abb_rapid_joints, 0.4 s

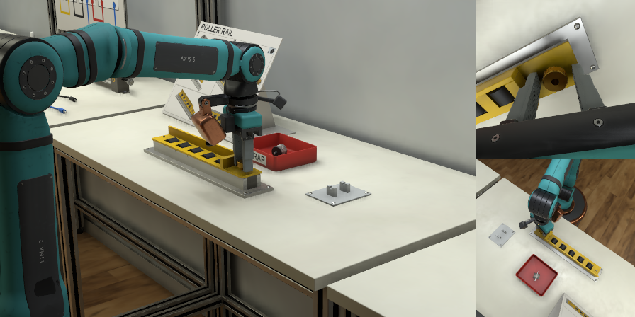R joints 17 -3 105 0 78 -153, 599 -167 59, 0 0 -100, -70 -72 0, 40. Camera -916 -833 602, 87 39 -31, 40 -92 -3
MoveAbsJ [17.3,-2.9,105.0,0.0,77.5,-153.0], vmax, fine, tool0;
g_MoveTo 40.3;

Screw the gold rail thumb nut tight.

MoveAbsJ [17.3,-2.8,104.9,0.0,77.7,-156.0], vmax, fine, tool0;
